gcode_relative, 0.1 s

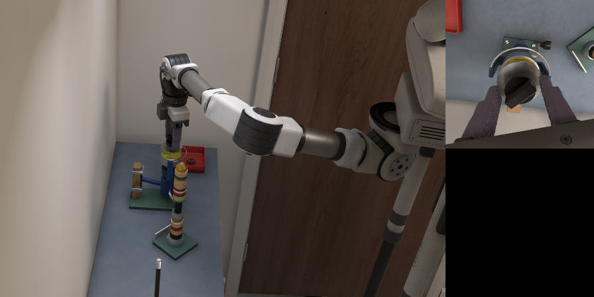R 786 -128 223, -1 0 -100, -51 86 0, 47. Camera 544 1287 1189, 6 -82 -56, -98 -14 10

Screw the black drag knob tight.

G91 G1 X0.0 Y0.0 Z0.0 A0.2 B-0.1 C11.2 S46.6
